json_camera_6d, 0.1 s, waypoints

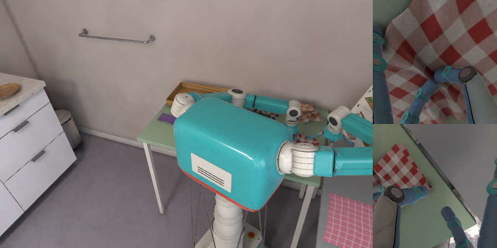R 667 84 1322, 22 53 82, -29 84 -46, 29, tips 0 -21 123, 93 0 111, 0 21 123, -93 0 111. L 552 92 1549, 8 78 62, -91 -20 37, 0, tips 0 8 118, 83 0 119, 0 -4 115, -85 0 117. Base. Camera 1095, -9 -78 -62
{"right": {"position": [0.667, 0.084, 1.322], "rotation": [0.932, 0.134, -0.338, -0.288, 0.839, -0.462], "gripper": 0.029, "thumb": [0.000, -0.021, 0.123], "index": [0.093, 0.000, 0.111], "middle": [0.000, 0.021, 0.123], "ring": [-0.093, 0.000, 0.111]}, "left": {"position": [0.552, 0.092, 1.549], "rotation": [-0.409, 0.595, -0.692, -0.909, -0.197, 0.368], "gripper": 0.000, "thumb": [0.000, 0.008, 0.118], "index": [0.083, 0.000, 0.119], "middle": [0.000, -0.004, 0.115], "ring": [-0.085, 0.000, 0.117]}, "base": [0.000, 0.000, 0.000]}

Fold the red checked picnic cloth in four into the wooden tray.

{"right": {"position": [0.667, 0.084, 1.323], "rotation": [0.932, 0.134, -0.338, -0.289, 0.838, -0.462], "gripper": 0.029, "thumb": [0.000, -0.022, 0.123], "index": [0.096, 0.000, 0.109], "middle": [0.000, 0.022, 0.123], "ring": [-0.096, 0.000, 0.109]}, "left": {"position": [0.552, 0.095, 1.551], "rotation": [-0.416, 0.595, -0.687, -0.905, -0.200, 0.375], "gripper": 0.000, "thumb": [0.000, -0.016, 0.101], "index": [0.082, 0.000, 0.119], "middle": [0.000, 0.025, 0.090], "ring": [-0.083, 0.000, 0.119]}, "base": [0.000, 0.000, 0.000]}
